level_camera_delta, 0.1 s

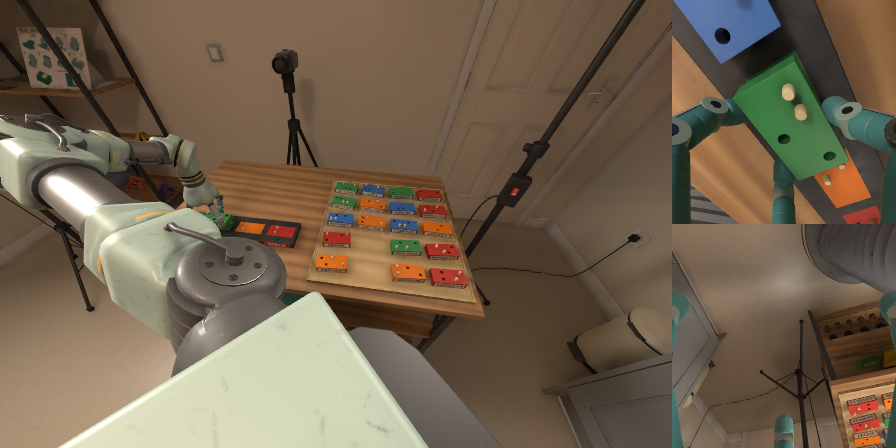R 380 281 -119, 0 100 0, -57 0 82, 142, tips 0 -82 147, 71 41 147, -71 41 147. L -405 519 536, 0 100 0, 15 0 99, 59, tips 0 40 146, 31 -19 146, -31 -18 147. Base. Head 55 45. Camera 576, 0 71 71, 100 0 0

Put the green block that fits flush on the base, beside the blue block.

R500500500500500500500 L501504500501501499485t500494499i499504500m501504499 B500500500
